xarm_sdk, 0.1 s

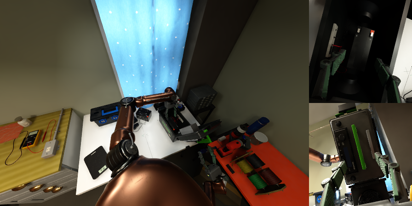R 498 3 226, 20 77 60, 97 -25 0, 80. L 570 393 174, -7 -30 -95, -97 25 0, 82. Camera 61 60 1010, 44 51 -74, 75 -66 0
right.set_servo_cartesian([497.5, 3.0, 226.2, 0.1, -52.9, -104.7])
right.set_gripper_position(490)
left.set_servo_cartesian([570.4, 393.2, 174.3, -179.9, -17.7, -104.6])
left.set_gripper_position(505)

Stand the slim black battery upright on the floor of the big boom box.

right.set_servo_cartesian([497.5, 3.1, 226.5, 0.1, -52.9, -104.7])
left.set_servo_cartesian([575.2, 410.8, 229.9, -180.0, -17.7, -104.6])
left.set_gripper_position(646)
